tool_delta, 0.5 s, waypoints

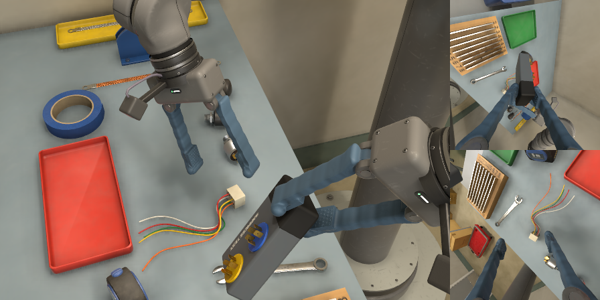R -17 572 486, 32 90 -28, -81 41 41, 90. L 70 433 302, -67 70 23, -70 -71 12, 30. Camera 685, -1 74 67, 100 2 0

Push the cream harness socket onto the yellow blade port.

R494509529468472558500 L551504478509525492485
